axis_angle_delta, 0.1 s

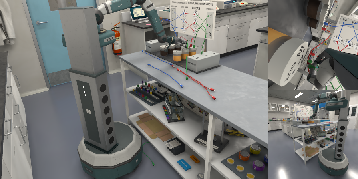R 622 -440 931, 24 -89 -39, 97 25 4, 1, tips 18 35 106, 19 57 107, 7 45 62. Base. Camera -1040 -1136 1437, 71 55 -44, 58 -81 -8

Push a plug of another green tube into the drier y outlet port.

position: 0.1 0.1 -0.2; rotation: -0.84 0.43 0.33 1.5; gripper: 0.0; thumb: 0.2 1.5 -0.8; index: 0.3 -1.3 -0.8; middle: 0.0 0.0 0.0
base: 0.0 0.0 0.0
